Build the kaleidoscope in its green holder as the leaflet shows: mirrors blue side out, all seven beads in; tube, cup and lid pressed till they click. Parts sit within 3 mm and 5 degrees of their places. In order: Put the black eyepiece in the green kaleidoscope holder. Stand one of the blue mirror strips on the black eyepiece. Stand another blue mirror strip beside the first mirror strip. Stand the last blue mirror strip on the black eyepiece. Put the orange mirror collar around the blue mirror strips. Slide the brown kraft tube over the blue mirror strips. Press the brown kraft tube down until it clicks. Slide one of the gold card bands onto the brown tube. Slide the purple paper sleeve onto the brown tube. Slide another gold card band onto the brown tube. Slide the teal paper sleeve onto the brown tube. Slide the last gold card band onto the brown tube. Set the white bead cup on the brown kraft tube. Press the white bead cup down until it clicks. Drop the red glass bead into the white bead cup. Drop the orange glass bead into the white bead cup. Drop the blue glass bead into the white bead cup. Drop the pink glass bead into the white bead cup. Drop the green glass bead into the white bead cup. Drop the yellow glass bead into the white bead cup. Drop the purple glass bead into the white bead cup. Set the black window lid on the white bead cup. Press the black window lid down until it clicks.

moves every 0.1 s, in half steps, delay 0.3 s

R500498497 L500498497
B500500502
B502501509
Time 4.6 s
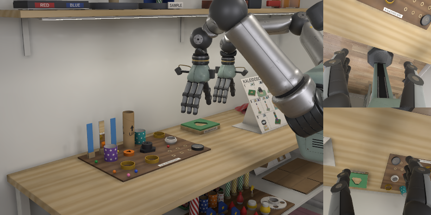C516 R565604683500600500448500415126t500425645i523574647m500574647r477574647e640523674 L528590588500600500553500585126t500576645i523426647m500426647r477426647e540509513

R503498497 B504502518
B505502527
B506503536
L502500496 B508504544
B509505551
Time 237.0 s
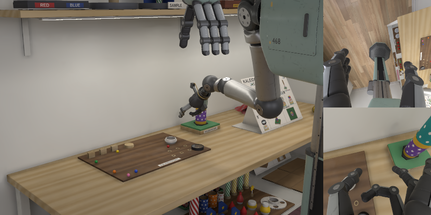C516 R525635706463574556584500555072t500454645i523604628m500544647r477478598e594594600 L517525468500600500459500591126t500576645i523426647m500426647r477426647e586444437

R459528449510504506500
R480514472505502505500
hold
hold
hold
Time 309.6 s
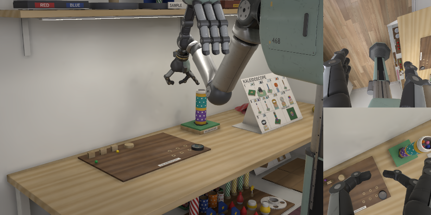C516 R510597712485591540592499539024t500478629i523602629m500520631r477602629e550586621 L517525469500600500459500591126t500576645i523426647m500426647r477426647e586444436

B539515534
B533514529
B521508518
hold
hold
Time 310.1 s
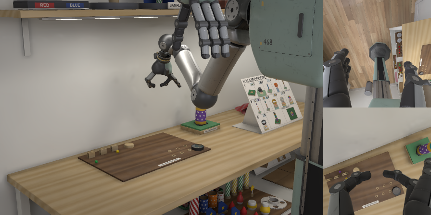C516 R484597690481591538588499547024t500478629i523602629m500520631r477602629e531586603 L513525448500600500451500587126t500576645i523426647m500426647r477426647e585444423

hold
hold
hold
hold
hold
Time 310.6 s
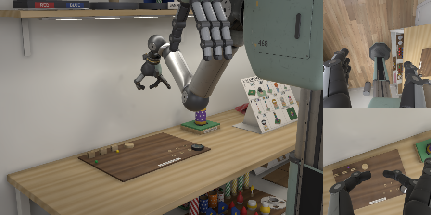C516 R477598684480591537587499549024t500478629i523602629m500520631r477602629e526586597 L514524443499600499448500586126t500576645i523426647m500426647r477426647e585444418

hold
hold
hold
R502500500 L502502500
R499508496e502512500 L501514494e496514501
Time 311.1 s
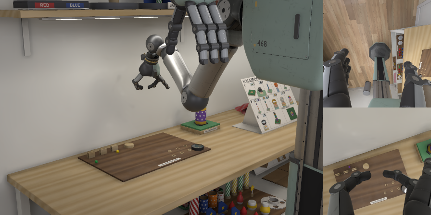C516 R475597682480590538587499550024t500478629i523602629m500520631r477602629e526586597 L511525441500600500448500586126t500576645i523426647m500426647r477426647e585444418

R501524494e500528500 L501528494e498528500
R504538497e502540500 L504540497e498540500
R504548501e508544501 L504548501e496546499
R504550501e506544501 L504548501e496546499
R502542500e502542502 L504542501e496542501
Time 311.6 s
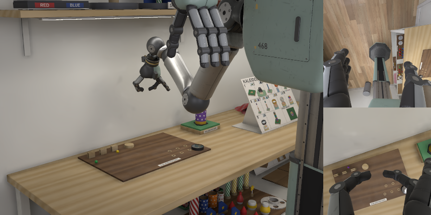C516 R475601682480591537587499550024t500478629i523602629m500520631r477602629e526589597 L512528441500600500448500586126t500576645i523426647m500426647r477426647e584447418

R502534500e500540502 L504538499e498540500
R502536498e500540502 L504538497e498540500
R502534498e498540500 L504536497e498540502
R504538499e500540500 L504538499e498542502
R504534499e498540502 L504534499e499538504
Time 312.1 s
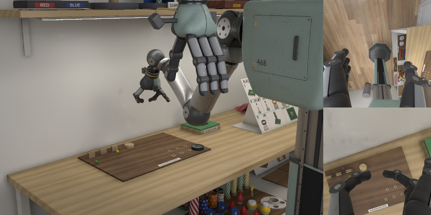C516 R475614683480591537587499550024t500478629i523602629m500520631r477602629e527601597 L512541442500600500448500586126t500576645i523426647m500426647r477426647e584459417

R502524500e492534501 L504524499e499532506
R502506500
hold
hold
hold
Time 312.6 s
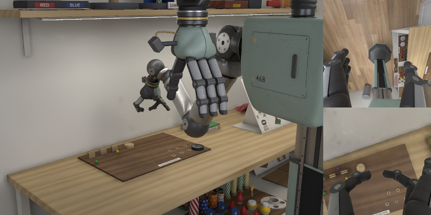C516 R475623682480591537587499550024t500478629i523602629m500520631r477602629e526612597 L512551441500600500448500586126t500576645i523426647m500426647r477426647e585469418

hold
R479506483498500500500
R452512463496500499500
R428520442493500497500
R416528430491500497500
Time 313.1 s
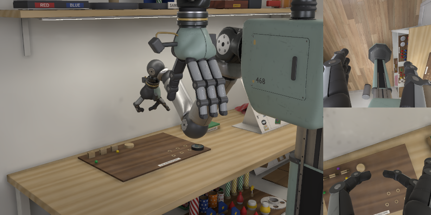C516 R475623682480591537587499550024t500478629i523602629m500520631r477602629e526612597 L512551441500600500448500586126t500576645i523426647m500426647r477426647e585470418

R417536420490498498500
R423538417489498496500
R428544412489500496500e480498487
R433550409489500496500e479498485
R441556406489500494500
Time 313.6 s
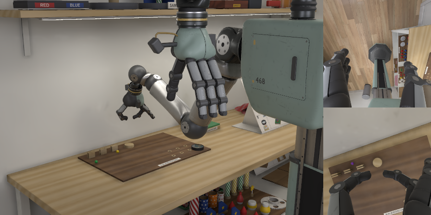C516 R456630666482593531587499550024t500478629i523602629m500520631r477602629e525612595 L512551441500600500448500586126t500576645i523426647m500426647r477426647e584470418

R447558405489500492500
R451560406489500492500 L504500499
R454560408489500494500
R462548425491500495500
R471534442493500497500
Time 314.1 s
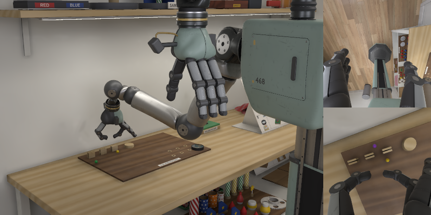C516 R438645641489597522587498550024t500478629i523602629m500520631r477602629e521612592 L512551441500600500448500586126t500576645i523426647m500426647r477426647e585470418

R487516470496498499500
hold
hold
hold
hold
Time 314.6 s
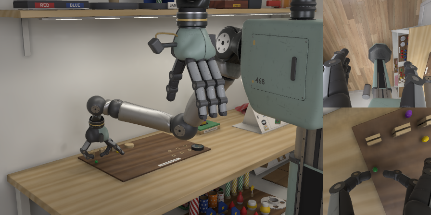C516 R429657623495599515587497550024t500478629i523602629m500520631r477602629e516610588 L512551441500600500448500586126t500576645i523426647m500426647r477426647e585470418

hold
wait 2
R500496498
hold
hold
R502498500
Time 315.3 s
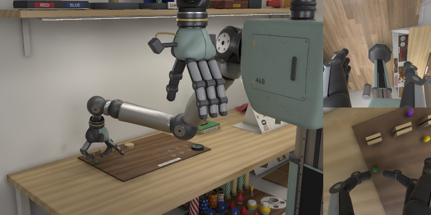C516 R429657623494599515586497550024t500478629i523602629m500520631r477602629e516611588 L512551441500600500448500586126t500576645i523426647m500426647r477426647e585470418

hold
R502500500
R497512505
R493524507
R498526502
R505522495
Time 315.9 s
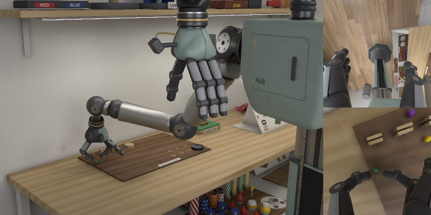C516 R428658623494599515586498550024t500478629i523602629m500520631r477602629e516610588 L512551441500600500448500586126t500576645i523426647m500426647r477426647e585470418

R505510493
R505502495t500500501
hold
hold
Rt500501501m500499500
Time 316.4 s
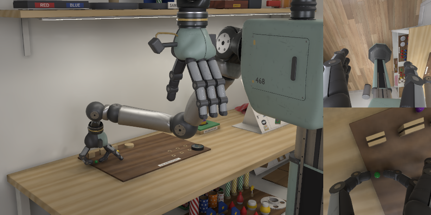C516 R427663623494599515586498550024t500478628i523602629m500520630r477602629e516610590 L512551441500600500448500586126t500576645i523426647m500426647r477426647e585470418

Rt500504501m500495500
hold
Rm500495500
Rt500503500m500495500
Rt500503500m500495500
hold
Rt500504500
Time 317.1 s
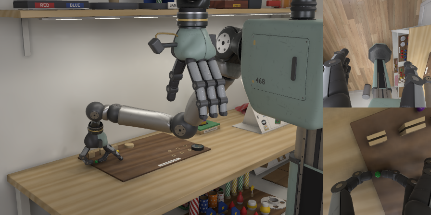C516 R427663623494599515586498550017t500481628i523602629m500516630r477603629e516610590 L512551441500600500448500586126t500576645i523426647m500426647r477426647e585470418

hold
Rt500499500
Rt500501500i500497503m500496498r500497503
Rt500502499i500494505m500494497r500494505
Ri500494505
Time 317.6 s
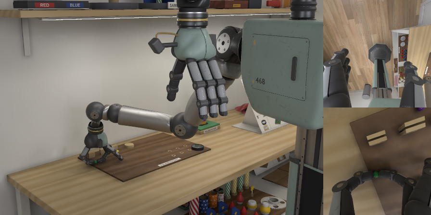C516 R427663623494599515586498550010t500484628i523602629m500511630r477603629e516610590 L512551441500600500448500586126t500576645i523426647m500426647r477426647e585470418

Rt500503499i500494505m500494498r500494505
R504500499i500494505r500494505
R502490502i500493505r500494505
R502478502t500504499i500493505r500494505
R500470502i500494504m500494497r500494505
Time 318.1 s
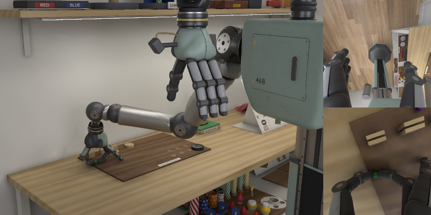C516 R427663623494599515586497550008t500483628i523597634m500510630r477601631e516610590 L512551441500600500448500586126t500576645i523426647m500426647r477426647e585470418

R502470502i500494504r500493505
hold
R502492500t500504498r500494504
Rr500494504
hold
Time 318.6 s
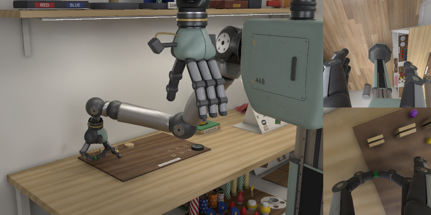C516 R427658623494599515586497550008t500484628i523588641m500509630r477594637e515610589 L512551441500600500448500586126t500576645i523426647m500426647r477426647e585470418

hold
R525488516504504501500
R548478539508508501500
R574470560512512502500
R588464575515514504500
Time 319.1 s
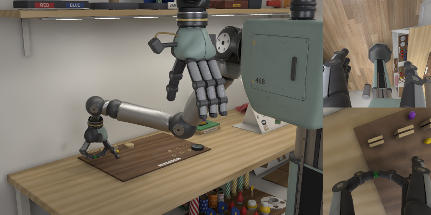C516 R427657623494599515586497550008t500484628i523585642m500509630r477586642e515610589 L512551441500600500448500586126t500576645i523426647m500426647r477426647e585470418

R593462581515514504500
R595462580517514504500
R593462581517514504500
R591462581515514504500
R592460583515514504500
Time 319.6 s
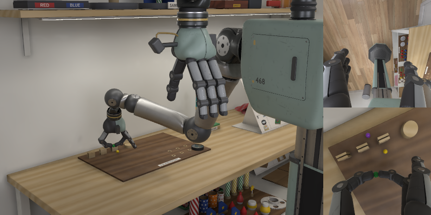C516 R447649641494596527591495540008t500484628i523585642m500509630r477585642e530615593 L512551442500600500448500586126t500576645i523426647m500426647r477426647e585470418

R591462581513514504500
R592460585513514504500
R588460584511514504500
R588460586510514502500
R591460589510514502500e517494518
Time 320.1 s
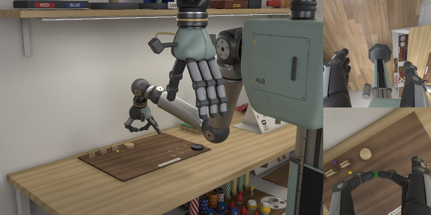C516 R472639664494591541596494527008t500484628i523585642m500509630r477585642e547617598 L512551441500600500448500586126t500576645i523426647m500426647r477426647e585470418

R586460588509514503500
R587458590507514503500
R587458590505512503500
R587458590505512503500
R585458590504514501500
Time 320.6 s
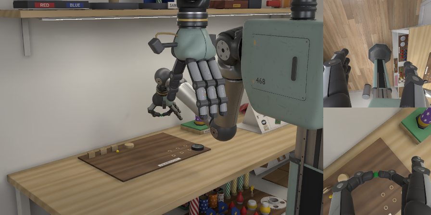C516 R496629688497587549599496513008t500484628i523585642m500509630r477585642e553616602 L512551441500600500448500586126t500576645i523426647m500426647r477426647e584470418

R583458592502514502500
R583458591502514502500
R585456592502514502500
R585456592502514502500
R580460587502514502500
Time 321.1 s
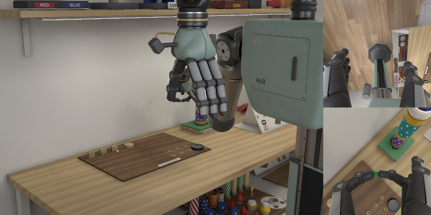C516 R519618714501586551600498501008t500484628i523585642m500509630r477585642e552609613 L512551441500600500448500586126t500576645i523426647m500426647r477426647e584470418

R566478571504512499500
R546496550504508499500
R524502525
hold
hold
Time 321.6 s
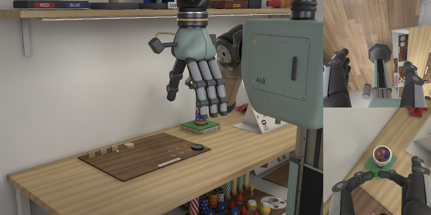C516 R540608738506585552599500489008t500484628i523585642m500509630r477585642e556596629 L512551442500600500448500586126t500576645i523426647m500426647r477426647e584470418

hold
hold
hold
hold
R506504513
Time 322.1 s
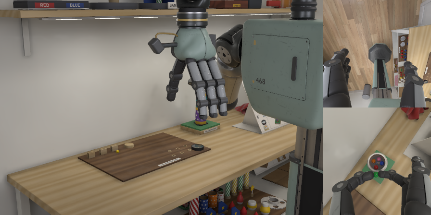C516 R543609741507585553599500487008t500484628i523585642m500509630r477585642e557595630 L512551441500600500448500586126t500576645i523426647m500426647r477426647e584470418

R510506525e507478519
R510508529
R510506529
R507502517
hold
hold
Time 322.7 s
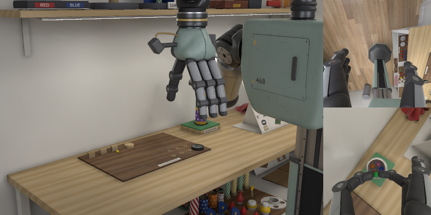C516 R544610745507585553599500487008t500484628i523585642m500509630r477585642e559591633 L512551441500600500448500586126t500576645i523426647m500426647r477426647e584470418

Rt500503499m500496498
Rt500501500m500498500
Rt500499500m500501500
hold
Rm500501499
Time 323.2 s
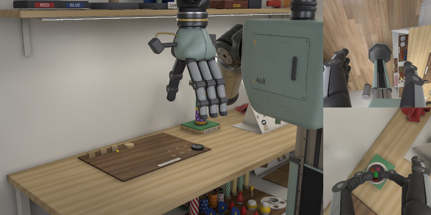C516 R545611748507585553599500487008t500484628i523585642m500509630r477585642e559590634 L512551441500600500448500586126t500576645i523426647m500426647r477426647e584470418

Rt500499499
Rt500496500m500503500
Rt500492500i500506496m500509500r500506496
Rt500494500i500509494r500509494
Rt500497500i500513491r500509494
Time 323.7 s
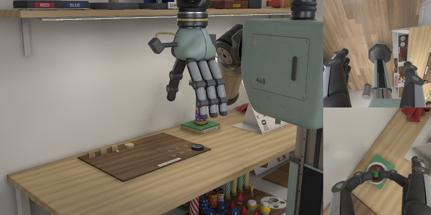C516 R545611748507585553599500487011t500482629i523585642m500511631r477585642e559590634 L512551441500600500448500586126t500576645i523426647m500426647r477426647e584470418

Rt500501500i500512491r500509493
Rr500507494
R502498498500498500500i500505495
R502488488501492496500i500503497
R500480474503484491500
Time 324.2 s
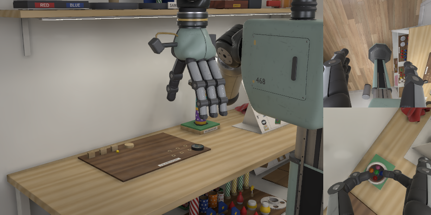C516 R545611748507585553599500487025t500477628i523597634m500520631r477595636e559590634 L512551441500600500448500586126t500576645i523426647m500426647r477426647e584470418

R497490454504472483500i500504496
R493506438505464479500i500504496
R492516432505460477500
R492516432504460475500
R494516434504462473500
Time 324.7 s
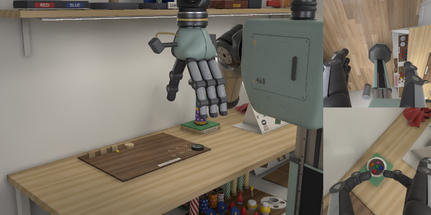C516 R544609742506583555600493500024t500478628i523599632m500520631r477595636e559594631 L512551442500600500448500586126t500576645i523426647m500426647r477426647e584470418

R494518434506460473500
R494518434506460475500
R494518432506462473500
R492516434506464473500
R492516432506462473500
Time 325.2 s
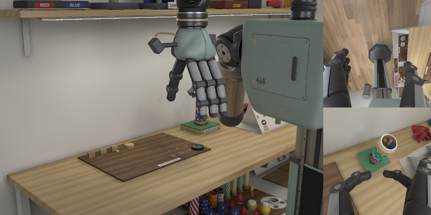C516 R541613724504579561588468535024t500478628i523599632m500520631r477595636e562608615 L512551441500600500448500586126t500576645i523426647m500426647r477426647e584470418

R492516432506462471500e529518451
R494516434506464471500e546510457
R494518434508464471500e565502460
R492518436508466471500e582490467
R490518437505466469500e596474479
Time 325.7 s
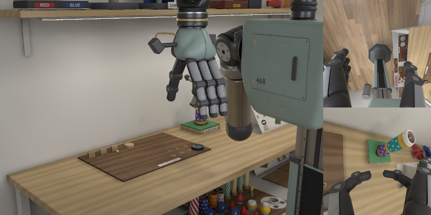C516 R538618705501574567558445560024t500478628i523599632m500520631r477595636e568615599 L512551441500600500448500586126t500576645i523426647m500426647r477426647e584470418

R489518439505464469500e605454496
R487518439505466469500e610434516
R485520440505466469500e600418531
R483520442503466467500e571422544
R483522444501468467500e540438547
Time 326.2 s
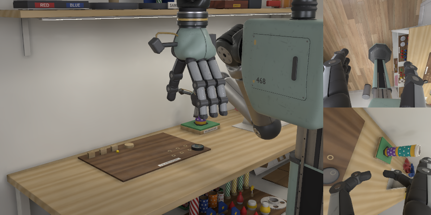C516 R535622687499569572517429568024t500478628i523599632m500520631r477595636e594609593 L512551441500600500448500586126t500576645i523426647m500426647r477426647e584470418

R480520448499468468500e516464536
R476520451499466466500e493490523
R472520452499466466500e477520506
R471518456499468466500e468542487
R465518459497468466500e457560470
